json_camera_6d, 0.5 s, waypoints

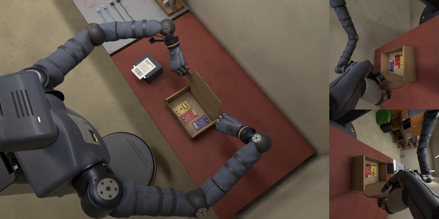R 263 55 959, 17 -27 95, -97 -21 11, 8, tips 15 30 124, 16 62 125, 6 43 74, -10 40 66, -22 39 59. L 94 -184 1046, 59 33 74, 17 -94 29, 9, tips 15 -26 125, 16 -58 126, 6 -43 75, -10 -40 66, -21 -39 59. Base. Camera 1115, -4 -31 -95
{"right": {"position": [0.263, 0.055, 0.959], "rotation": [-0.170, 0.940, 0.295, -0.971, -0.212, 0.115], "gripper": 0.008, "thumb": [0.015, 0.030, 0.124], "index": [0.016, 0.062, 0.125], "middle": [0.006, 0.043, 0.074], "ring": [-0.010, 0.040, 0.066], "little": [-0.022, 0.039, 0.059]}, "left": {"position": [0.094, -0.184, 1.046], "rotation": [-0.794, 0.048, 0.606, 0.166, -0.942, 0.293], "gripper": 0.009, "thumb": [0.015, -0.026, 0.125], "index": [0.016, -0.058, 0.126], "middle": [0.006, -0.043, 0.075], "ring": [-0.010, -0.040, 0.066], "little": [-0.021, -0.039, 0.059]}, "base": [0.000, 0.000, 0.000]}

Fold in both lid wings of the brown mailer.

{"right": {"position": [0.237, 0.063, 0.960], "rotation": [-0.306, 0.843, 0.443, -0.894, -0.415, 0.171], "gripper": 0.006, "thumb": [0.015, 0.029, 0.124], "index": [0.016, 0.054, 0.125], "middle": [0.006, 0.044, 0.075], "ring": [-0.010, 0.040, 0.066], "little": [-0.021, 0.039, 0.060]}, "left": {"position": [0.078, -0.164, 1.041], "rotation": [-0.718, 0.252, 0.648, -0.062, -0.951, 0.302], "gripper": 0.000, "thumb": [0.018, -0.058, 0.113], "index": [0.022, -0.026, 0.112], "middle": [0.006, -0.043, 0.072], "ring": [-0.010, -0.040, 0.063], "little": [-0.021, -0.039, 0.057]}, "base": [0.000, 0.000, 0.001]}
